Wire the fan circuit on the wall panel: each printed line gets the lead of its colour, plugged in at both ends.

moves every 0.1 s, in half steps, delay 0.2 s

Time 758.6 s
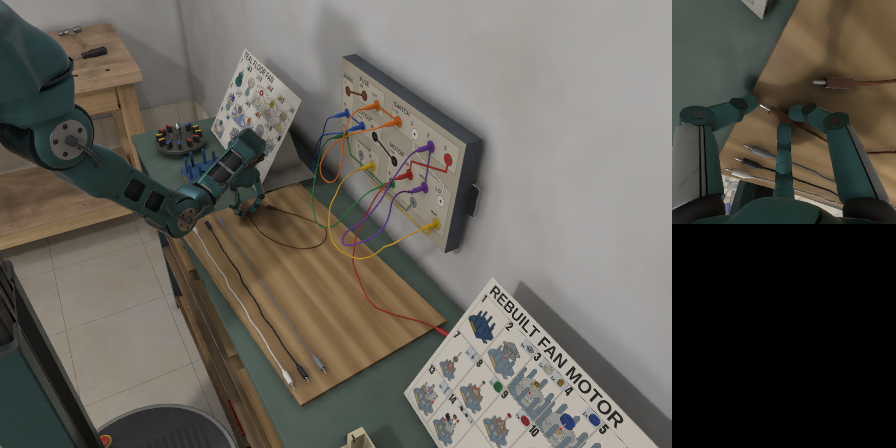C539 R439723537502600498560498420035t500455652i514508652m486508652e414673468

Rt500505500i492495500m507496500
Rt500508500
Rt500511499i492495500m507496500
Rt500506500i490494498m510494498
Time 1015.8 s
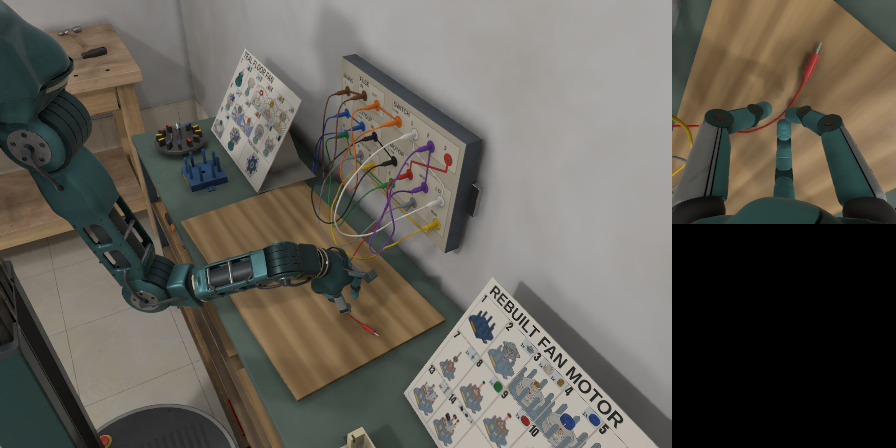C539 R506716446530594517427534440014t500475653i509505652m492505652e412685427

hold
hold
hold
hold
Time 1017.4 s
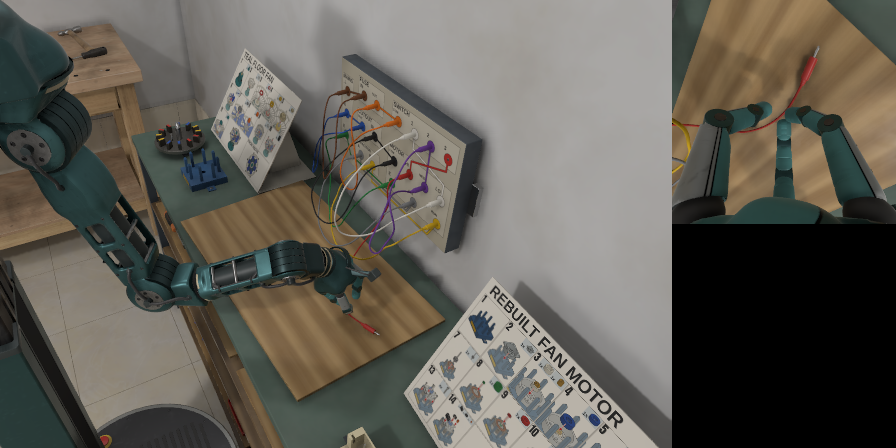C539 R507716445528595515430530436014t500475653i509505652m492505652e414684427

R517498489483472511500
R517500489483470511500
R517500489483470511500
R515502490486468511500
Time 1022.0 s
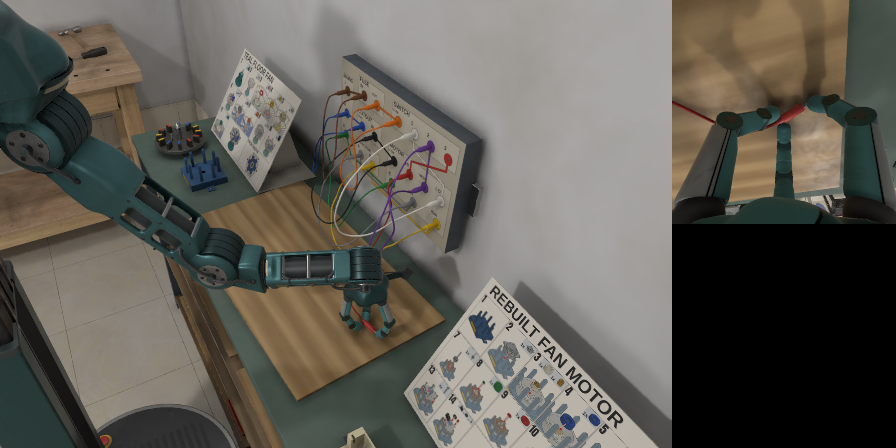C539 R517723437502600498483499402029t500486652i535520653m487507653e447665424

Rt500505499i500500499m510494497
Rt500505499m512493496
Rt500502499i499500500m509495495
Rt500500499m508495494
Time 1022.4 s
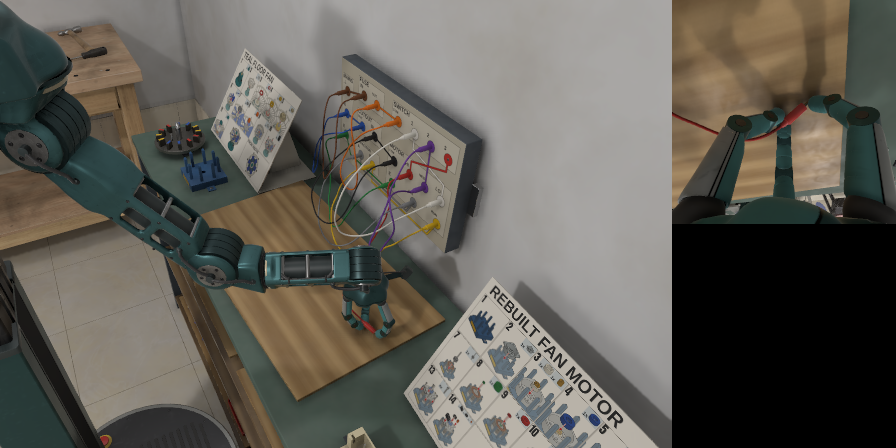C539 R516723437502600498483499402021t500492653i536521652m493504654e447665424

Rt500500499i499500501m503498496
Ri499499501m501499497
Ri498499502m499500499
Ri498499502m499500500
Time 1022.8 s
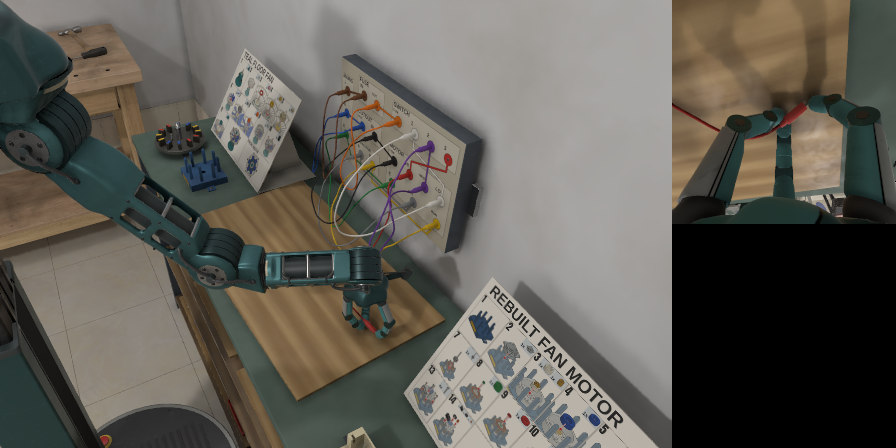C539 R516723437502600498483499402021t500492653i536521652m494503653e447665424

Ri498499501
R500502500497500497500i498499500
R498502501489500486500i498499498
R497498503480500475500i500500498
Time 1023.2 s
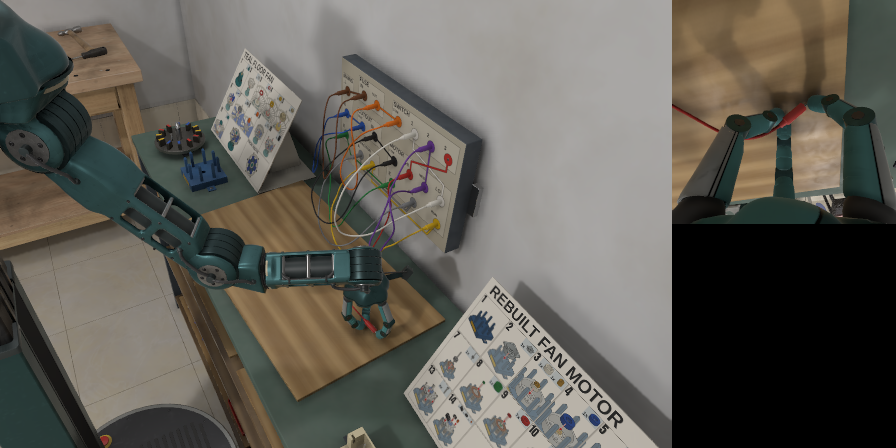C539 R517723437502600498482499402022t500492652i535520654m492504652e447665424

R495498504475500469500
R497498503476500468500i502501500
R498498504476500468500
R498496501475500469500
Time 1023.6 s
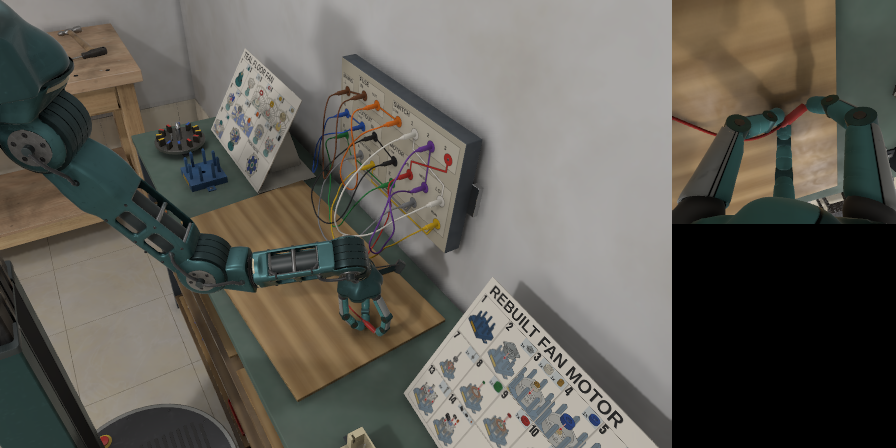C539 R517723437517598486481489402021t500492652i534520652m492504653e438672428

R498498501475500469500
R497500503475500469500
R497500503475500469500
R498500501475500469500
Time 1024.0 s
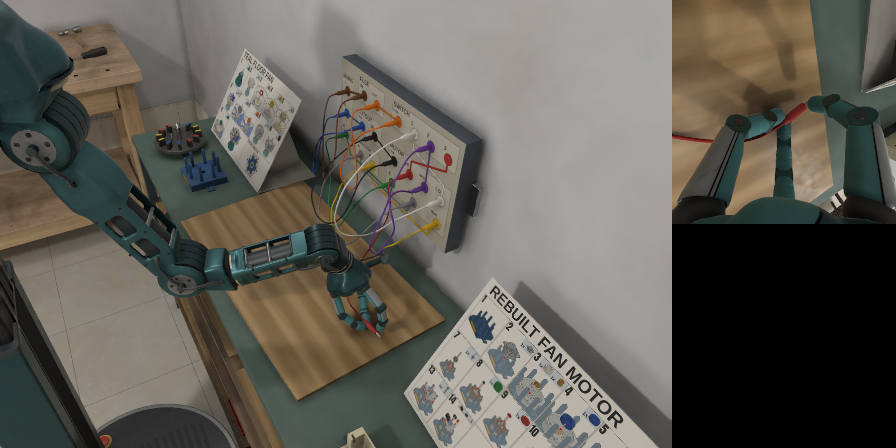C539 R517722437537587469478476406022t500492652i535520652m492504653e427679431

R498500501475500469500
R498500501477500472500
R498500501486500483500
hold
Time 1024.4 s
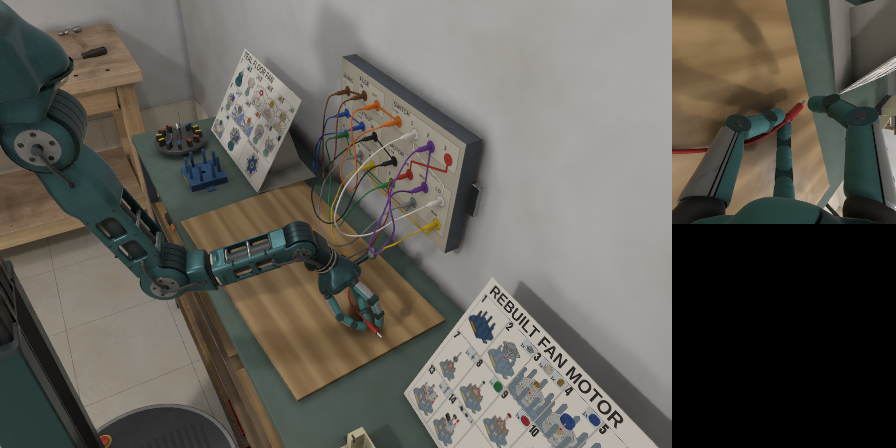C539 R517721437555570454471464411022t500492652i535520652m492504653e416683434

hold
hold
hold
Ri497498500
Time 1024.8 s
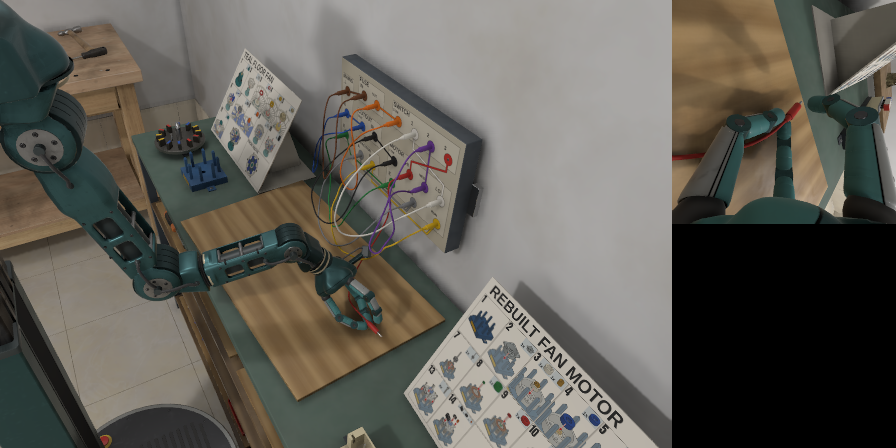C539 R517721437560562449468461414022t500492652i535520652m492504653e413684434

Ri496497502
hold
Ri496497502
Ri495497501
Ri495497501
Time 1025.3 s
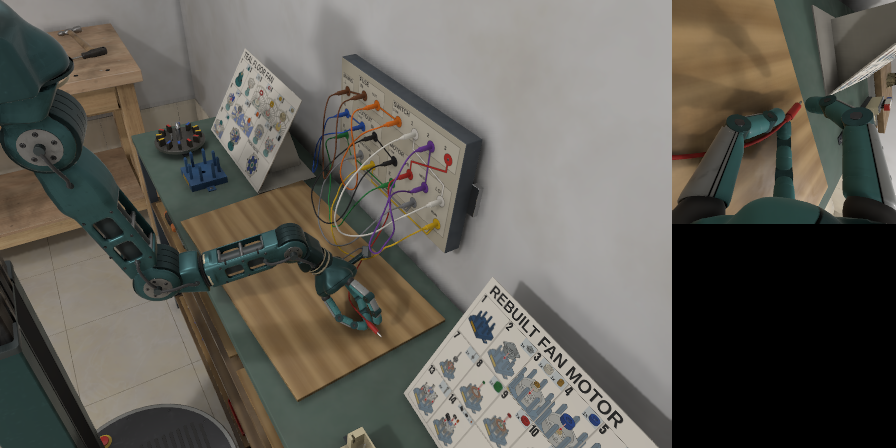C539 R517721437560562450468461414020t500492652i532518654m492504653e413684434

Ri495497501
Ri495497501
Ri495497501
Ri495497500
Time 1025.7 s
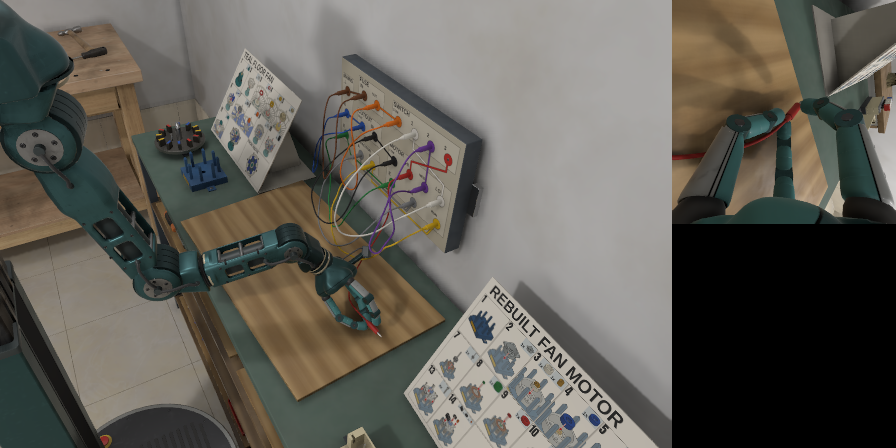C539 R517721437560562450468461414015t500492652i527515655m492504653e413684434

Ri494496500
Ri493496499
Ri493496499
Ri492495498
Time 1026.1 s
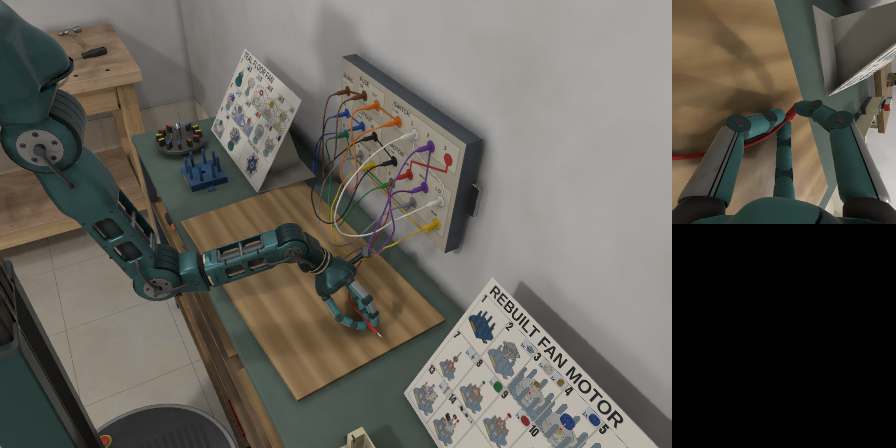C539 R517721437560562450468461414011t500492652i521512656m492504653e413684434

Ri492495497
Ri492495497m502499500
Rm503498499
Rm505497498
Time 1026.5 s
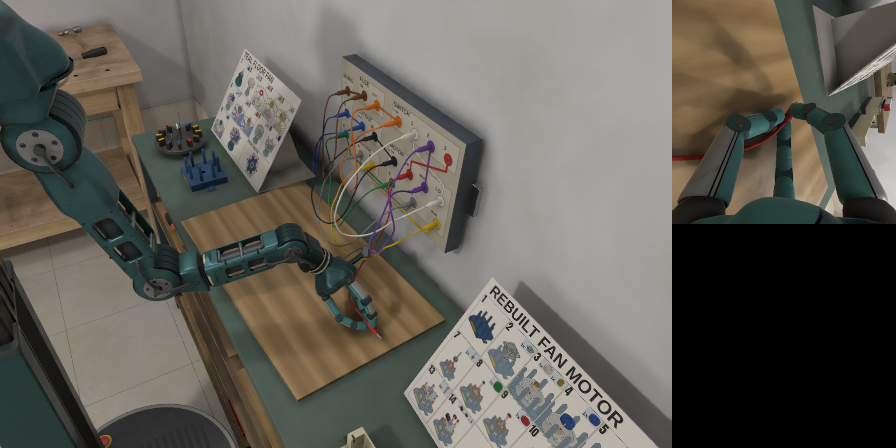C539 R517721437560562450468461414007t500492652i515509655m492505653e413684434

Rm507496497
R499492498m508495496
R495484497
R492474493
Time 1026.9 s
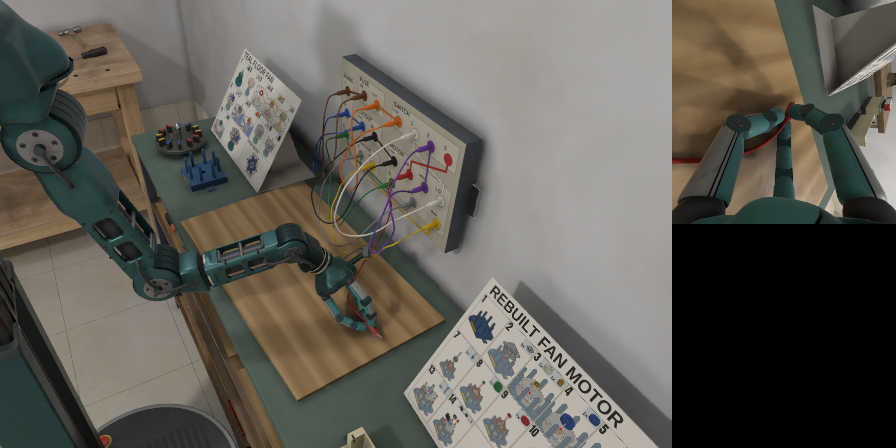C539 R517721437560562450468461414006t500492653i513508655m491505654e413684434

R491470495
R493478498
R497492500
hold
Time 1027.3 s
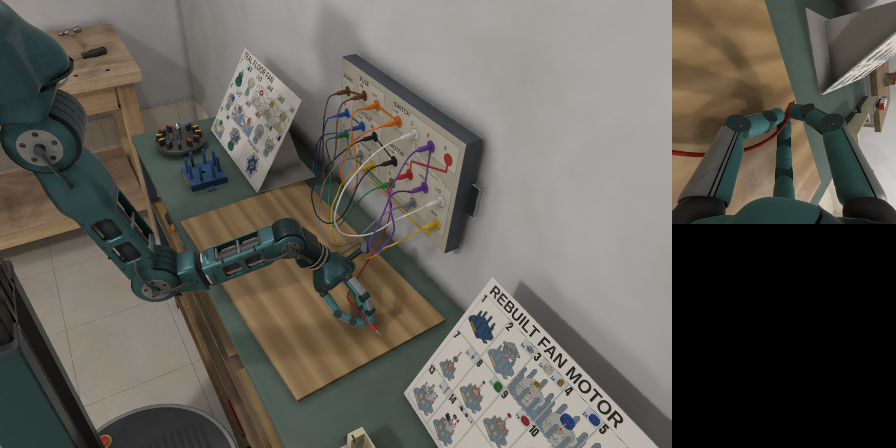C539 R516716436560562450468461414006t500491653i514508655m492504653e412684434

hold
hold
R485500491
R469500481
R455502467
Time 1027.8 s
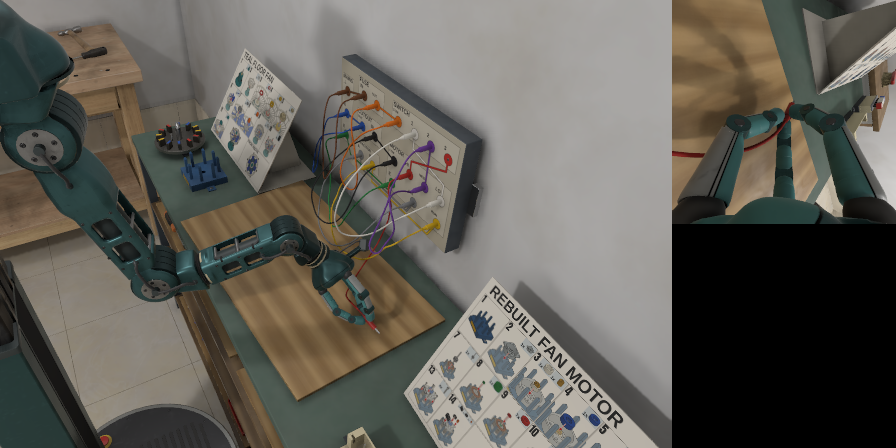C539 R515715436560563450468461414006t500491653i514508655m492504653e412684434

R452502457
R462504446
R476502442
R493502447
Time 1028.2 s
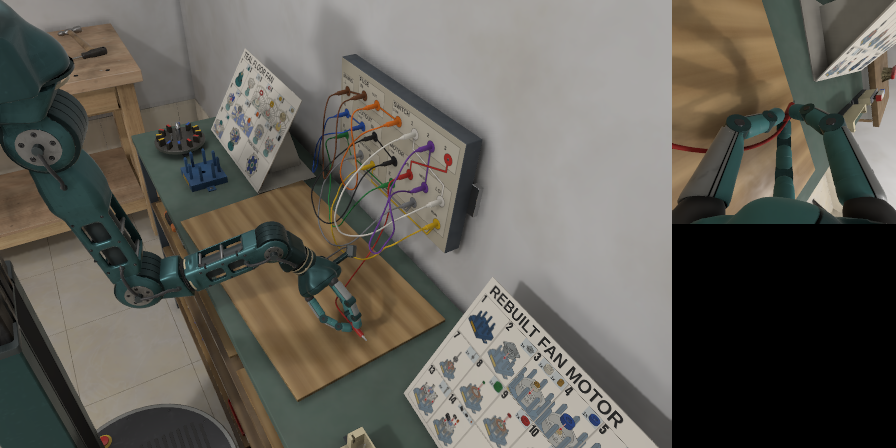C539 R507716430560563450468461414006t500491653i514508655m492504653e404687431

R503500459
R505500478
hold
hold
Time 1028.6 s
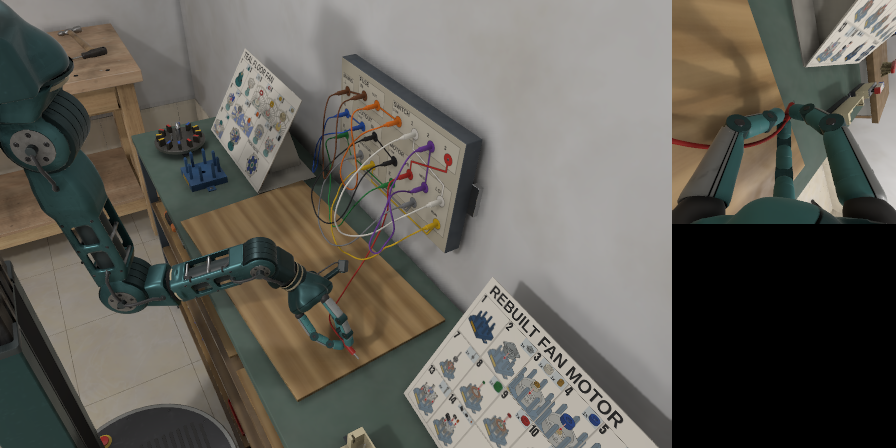C539 R504716419560563450468461414006t500491653i514508655m492504653e400687428

hold
R500500500
hold
hold
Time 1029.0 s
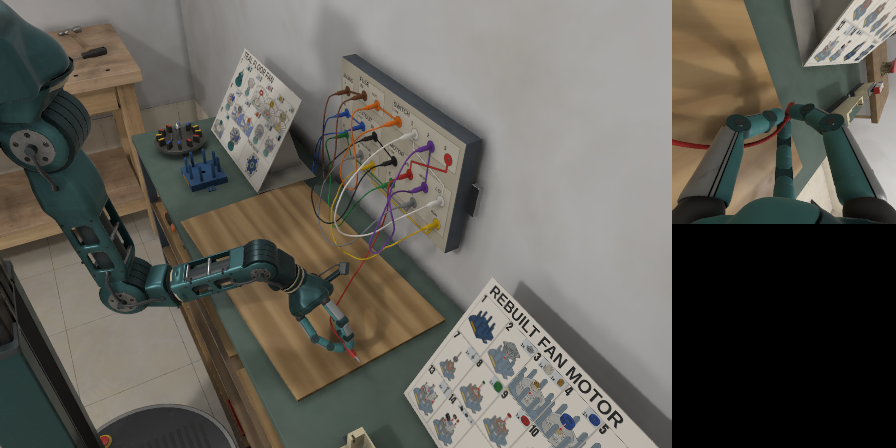C539 R504716418560562450468461414006t500491653i514508655m492504653e400687428

hold
R511496488506496501500
R525490477511492501500
R536476468517490502500
R540464467523486502500
R540448473527484501500
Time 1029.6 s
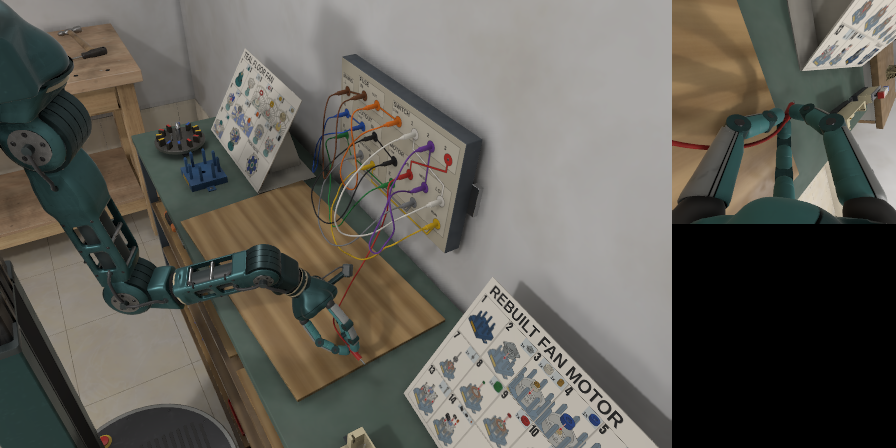C539 R508715415561565455471465411006t500491653i514508655m492504653e402687427

R533438481530482499500
R527434489532480498500
R521438494532478498500
R519438498530478496500
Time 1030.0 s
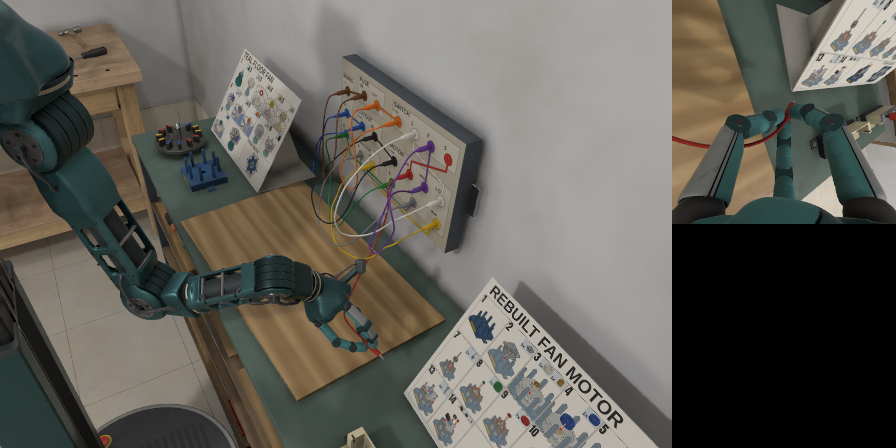C539 R515704410566572477483484403006t500491653i514508655m492504653e413684422

R517442502532480495500
R515444506532480492500
R513446507532480492500
R512446511531480490500
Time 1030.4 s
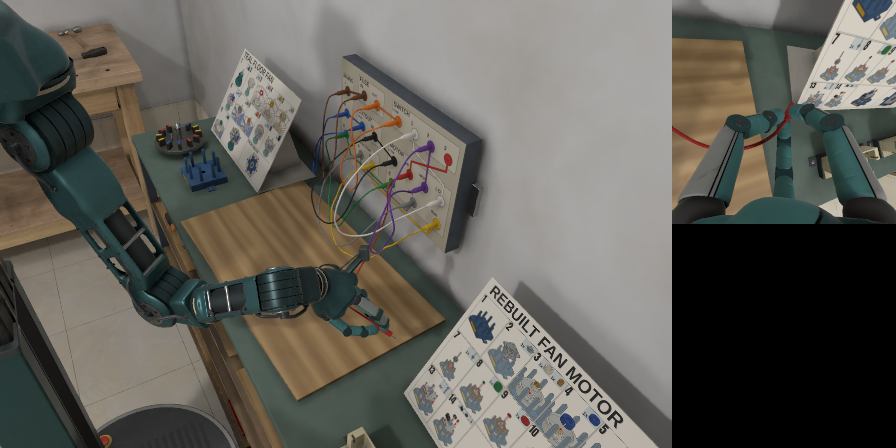C539 R519691411570571504498507400006t500491653i514508655m492504653e422680415

R510448512530480489500
R510448512531482488500
R510450515531482488500
R509452518530482486500
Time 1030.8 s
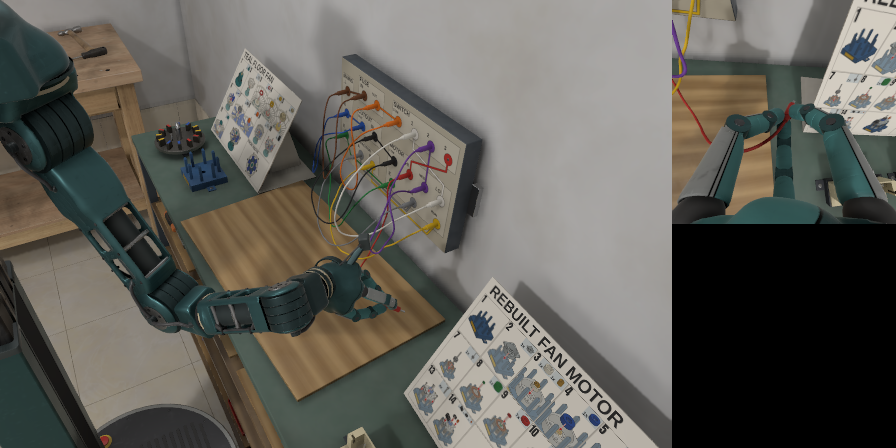C539 R522680414573562529514528405006t500491653i514508655m492504653e428676408

R509450521531484485500
R509450521531484485500
R509450524530486483500
R510450528532486482500
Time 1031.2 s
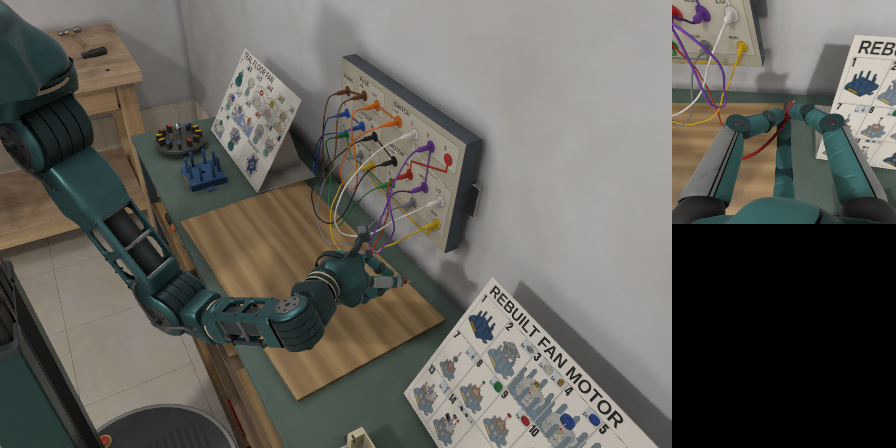C539 R524668418574545550529546416006t500491653i514508655m492504653e431673404

R510448531532486482500
R512448537530486480500
R512444544529488482500
R514440556526492484500
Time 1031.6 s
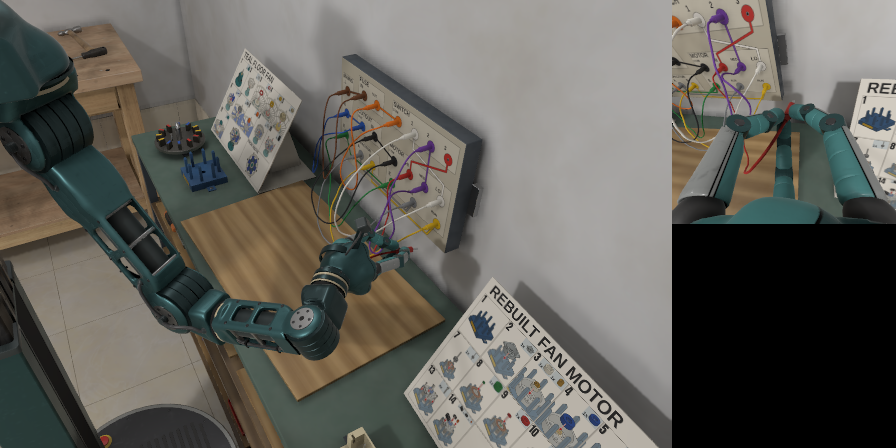C539 R526657424572522565544558432006t500491653i514508655m492504653e434670404

R516436567520494486500
R520440579511496491500
R524446586
R525464582
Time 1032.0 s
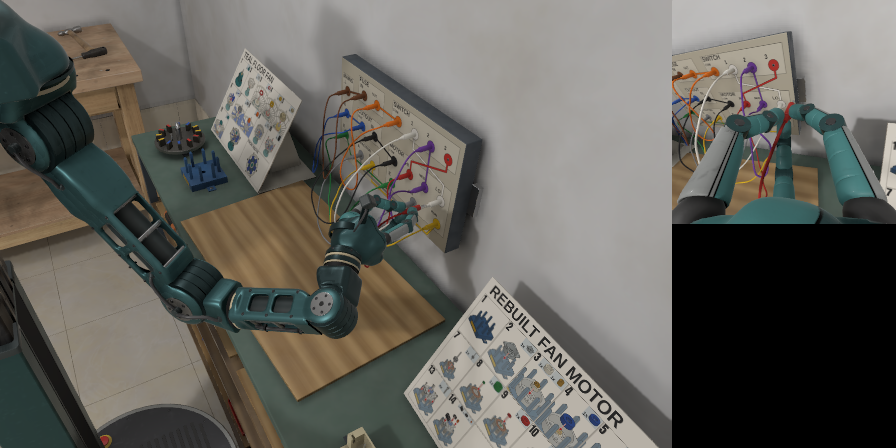C539 R530644437569503572555563445006t500491653i514508655m492504653e438669408

R525478572
R521492555
R517498537
R509502518
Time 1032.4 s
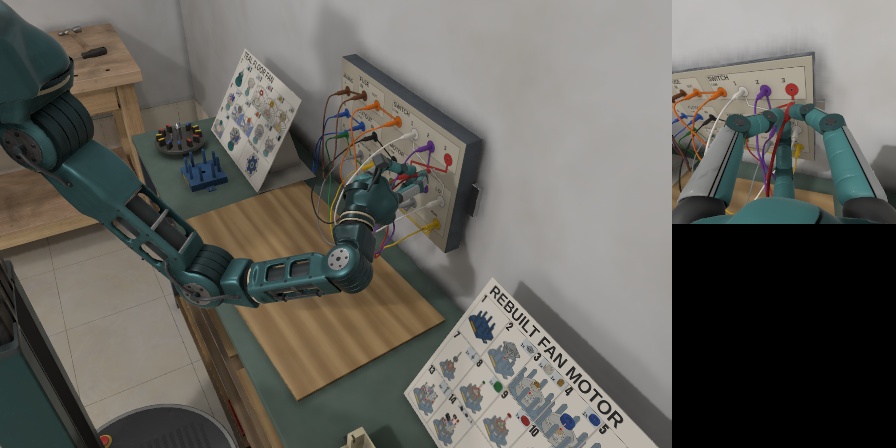C539 R535637453569502572555563445006t500491653i514508655m492504653e443667415

hold
hold
hold
hold
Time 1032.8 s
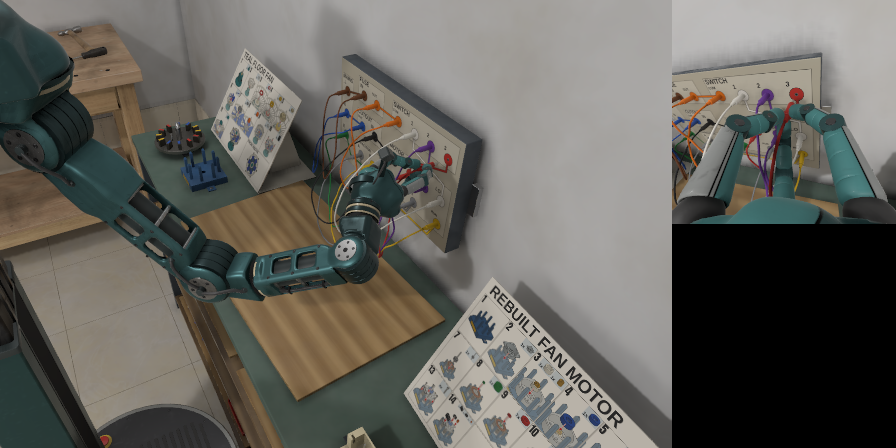C539 R537637457569502572555563445006t500491653i514508655m492504653e445666417

hold
R512500508500500503500
R521498516498502504500
R522498518
R517500512
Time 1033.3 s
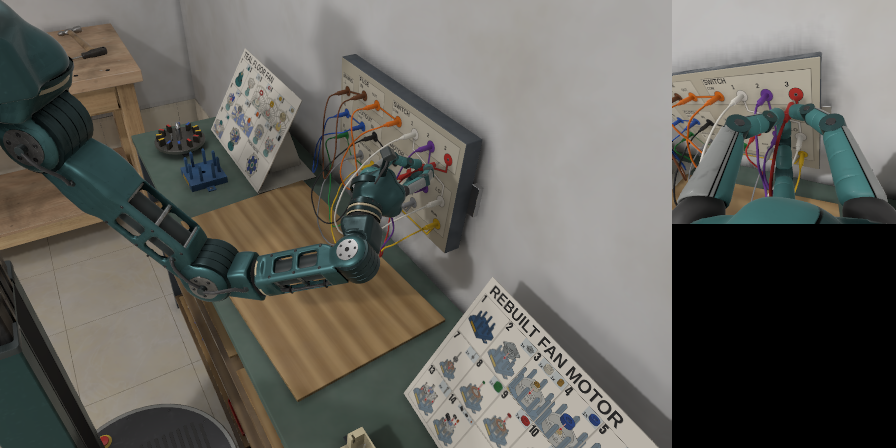C539 R539637458569503572554564445006t500491653i514508655m492504653e445665417

R512502508
R508502507
R507500505
R509498505
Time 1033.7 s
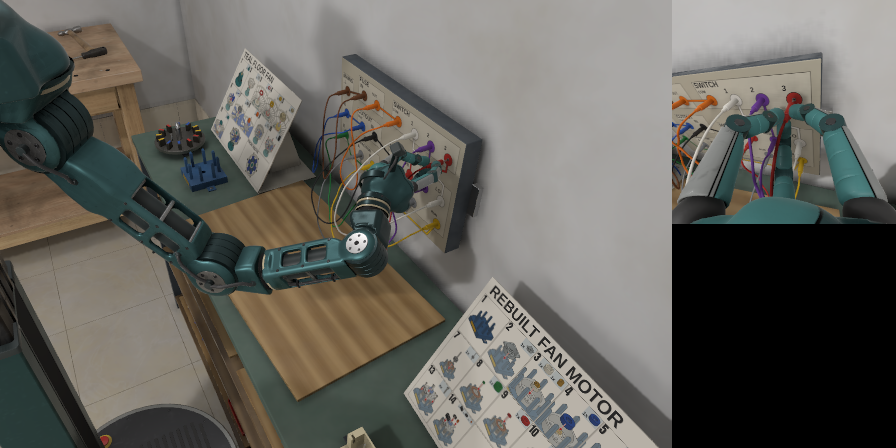C539 R542637460570504572554563444006t500491653i514508655m492504653e448663418

hold
R505500503
Rm500500499
Rm500500498
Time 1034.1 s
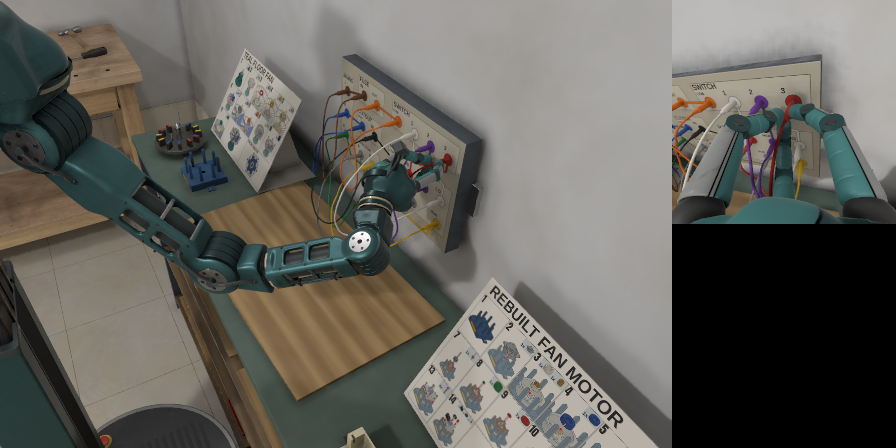C539 R543637460570504572554564444005t500491653i514508655m493504653e449662419

hold
Rm503498498
Rm505497498
Rm506496498
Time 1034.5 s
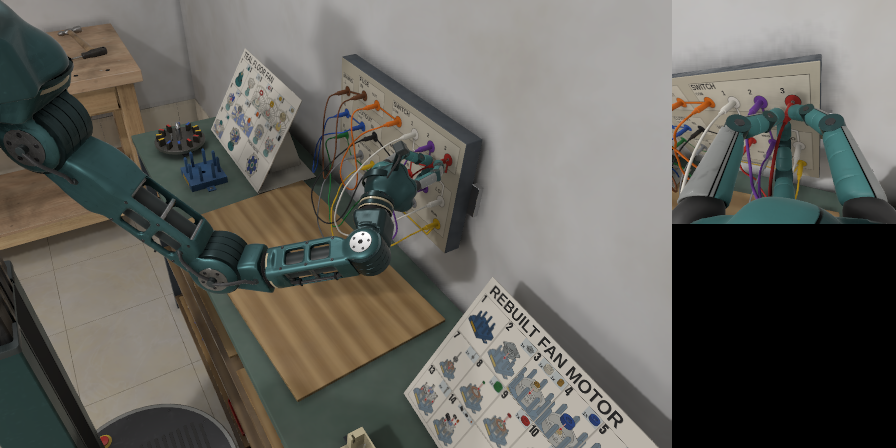C539 R543637461570504571554564444006t500492653i513507655m490506652e449662419

R503502503
R504502505
R507502505
R508500507m503498499
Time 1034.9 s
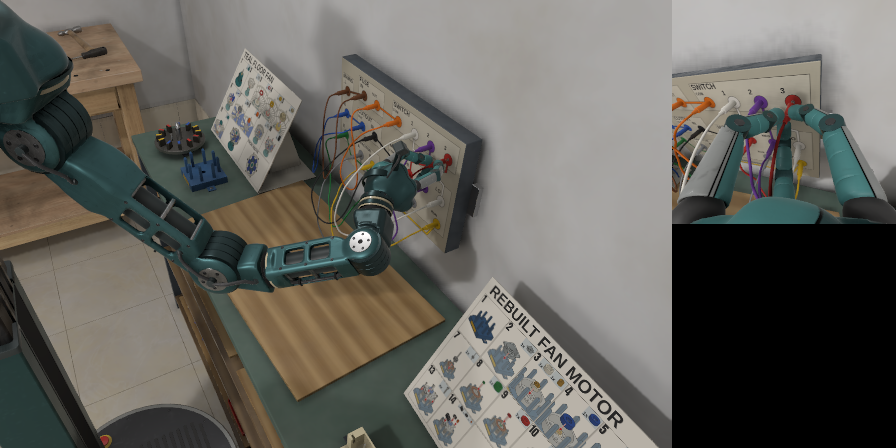C539 R543637461570504571554563444006t500491653i513507655m491505653e449662419

R508500507m505497499
R507500505m506496498
Rm508496497
R503500503t500502500m509495496
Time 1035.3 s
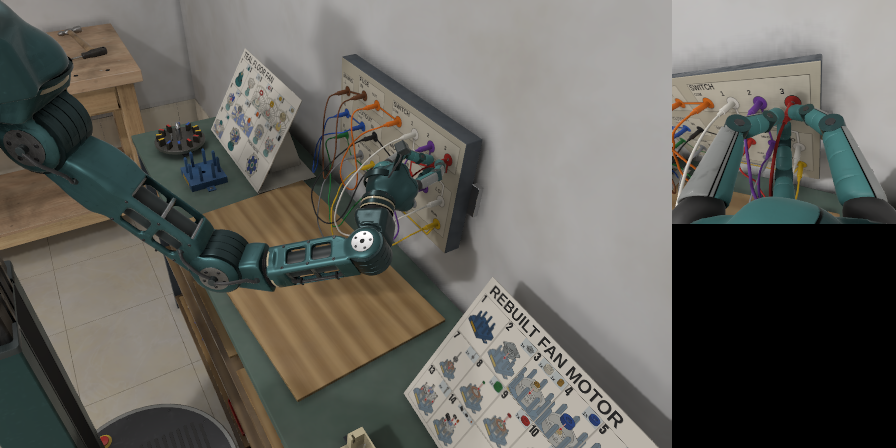C539 R544637461570504572554564444006t500491653i513507655m491505654e450661419

Rt500502499m510495494
hold
R503500503
hold
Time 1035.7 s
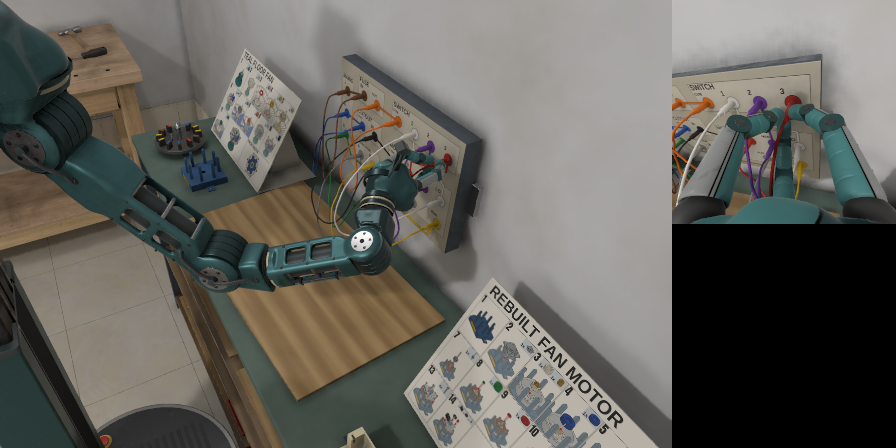C539 R544637461570504571554564444005t500492653i513508655m492504653e450661419

hold
Rt500497500i496498497m497502500
Rt500490500i500500497m492505500
Rt500489500i501500496m491505499
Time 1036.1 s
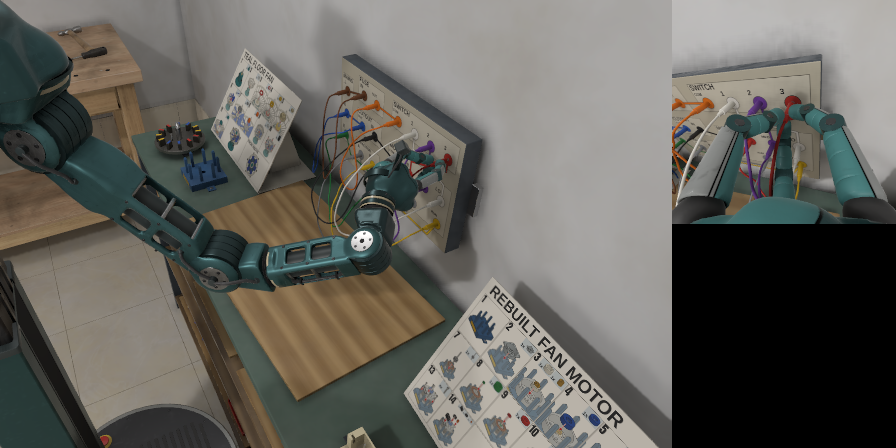C539 R544637461570504571554563444005t500492652i514508655m492504653e450662419

Rt500494500m492504499
Rt500499500i501501498m497501500
Ri501500501m501500501
R499500498t500501500
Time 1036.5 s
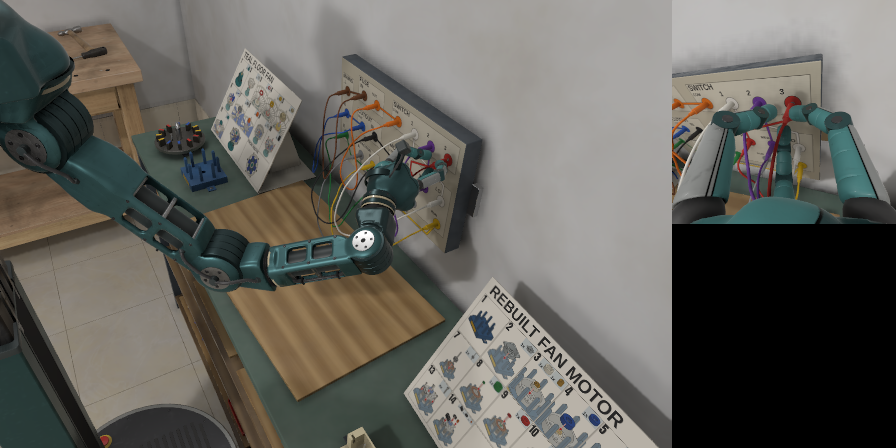C539 R545637461570504571554564444019t500482652i514508651m484510652e450661419

hold
hold
R500500500502506499500
R497500500502512499500
R496500501500518497500
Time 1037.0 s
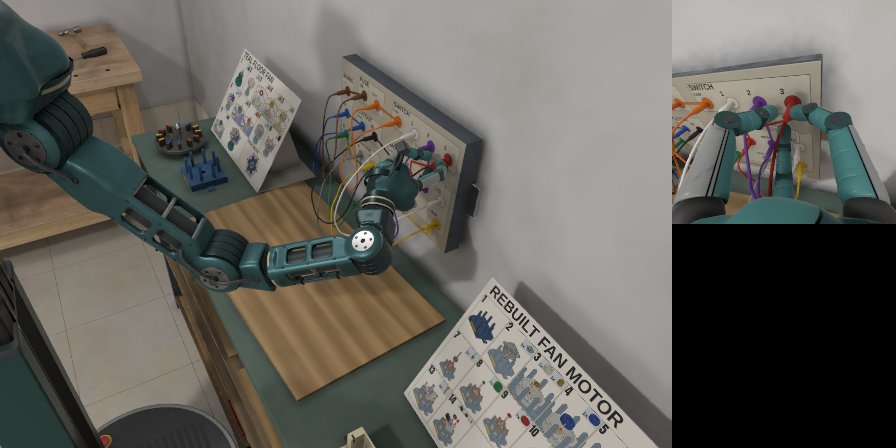C539 R544637461570504571554563444018t500483652i515509652m485509653e450661419

R496498501500524497500
R494498499500526497500
R494500499502526499500
R497500500502520499500
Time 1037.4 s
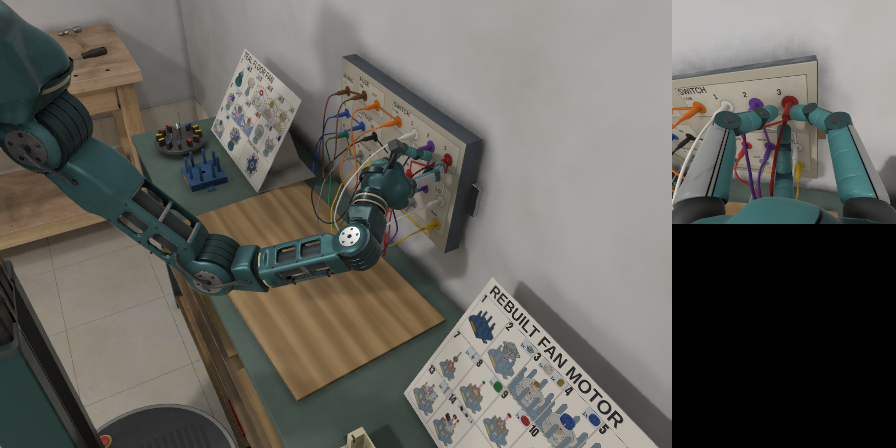C539 R544637461578502562547563438018t500483652i515508652m485509653e445667421

R497500500502514499500
R499498498500508497500
hold
hold
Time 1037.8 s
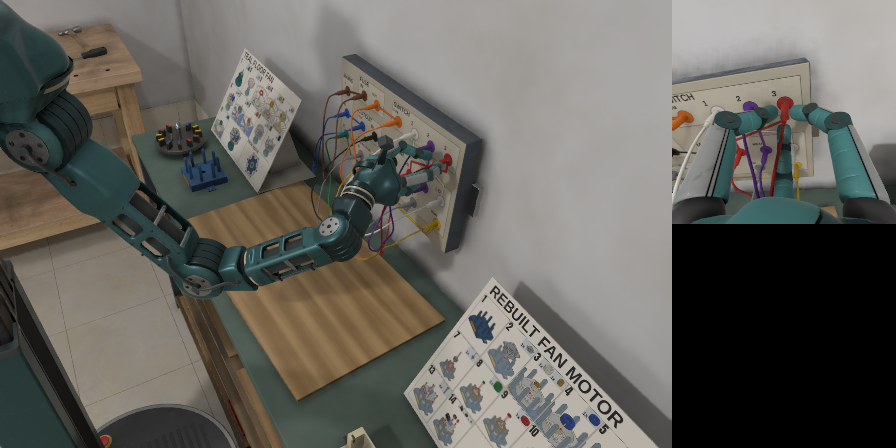C539 R544637460587501550538563433018t500483652i515508652m485509653e439671424

hold
hold
R501500502502502499500t500505500i496498500m505497500
hold
Rt500505500i496498500m505497499
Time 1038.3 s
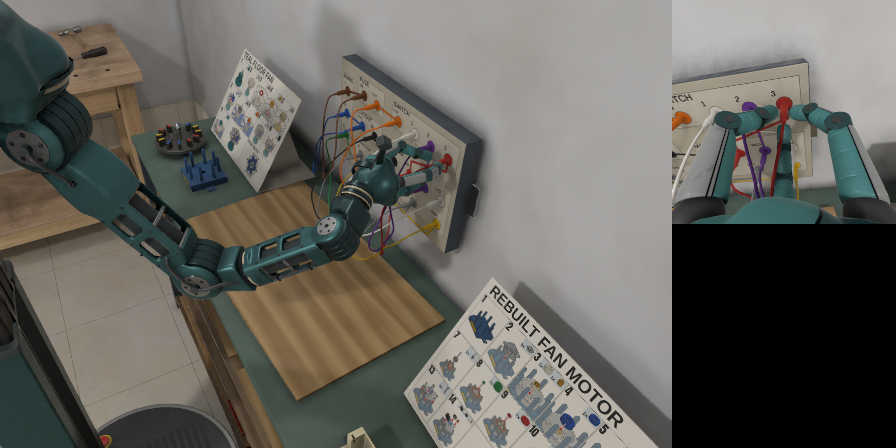C539 R544637460587500549538563432017t500483652i515508652m485509653e439672424

Rt500501500i499500500m502499499
Rt500507496i491495495m510494494
Rt500515492i481489488m520489487
R505498503t500521487i474485480m527484479
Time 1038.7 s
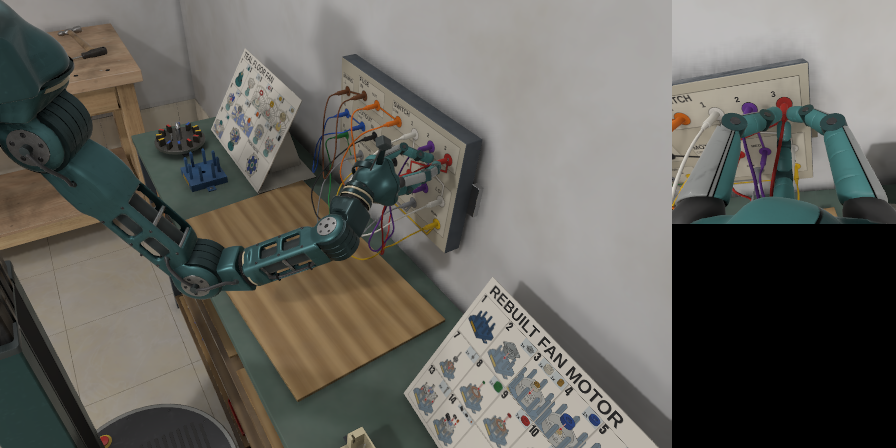C539 R544637461588500548538563432008t500488652i511506652m490506652e438672425

R509498505i476486482m525486481
R515500509i476486481
R521500514t500520487i474485479m527485478
R525502515m526485479
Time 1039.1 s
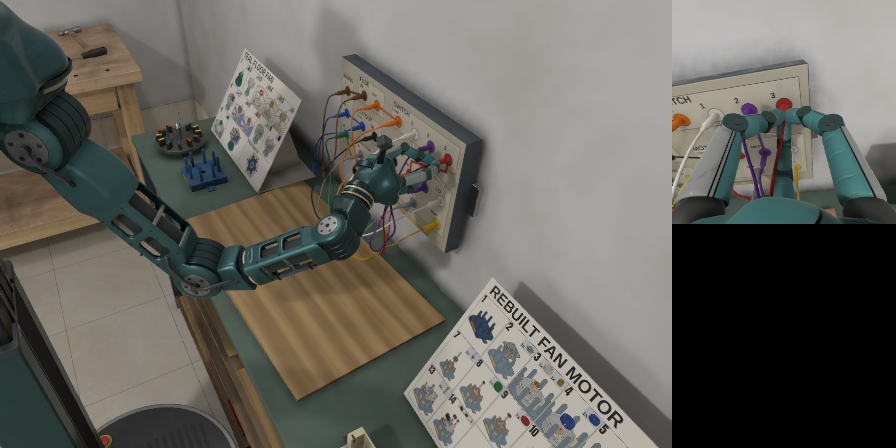C539 R544636461588499548538563432000t500492650i508504650m493504651e439671425

R529502517
R527500517
R528500516i475486481m526485480
R529500517t500518489i477487482m524486482
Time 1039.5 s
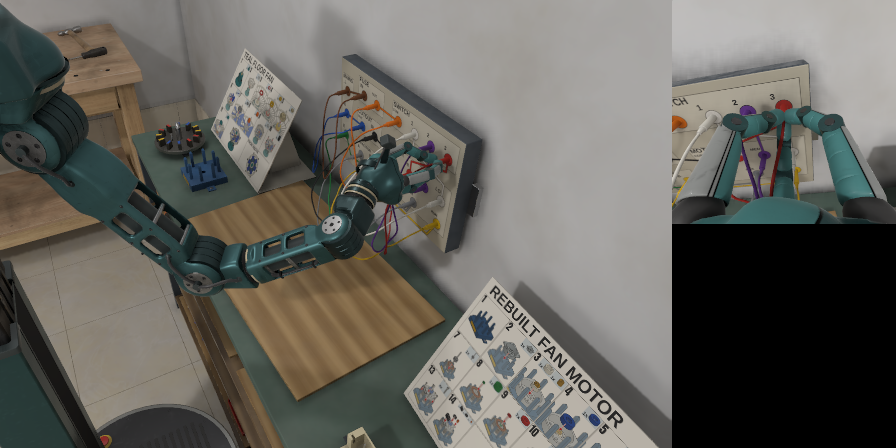C539 R546637461588500548538563432000t500492650i508504650m493504650e440670425

Rt500514492i481489487m520488487
Rt500510495i486492492m515491491
Rt500506497i491495495m510494495
Rt500502500i496498499m505497499
hold
R525500515
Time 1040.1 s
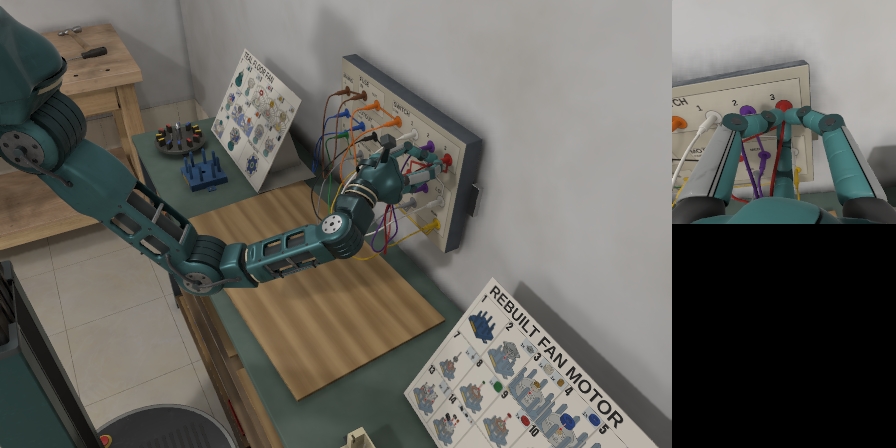C539 R546636461588500548538563432001t500491651i508504650m492504650e441670425

R515500509
R501502502
R497502500t500503498
R497500500t500505498i494496497m507496497
Rt500506497i493496496m508495496
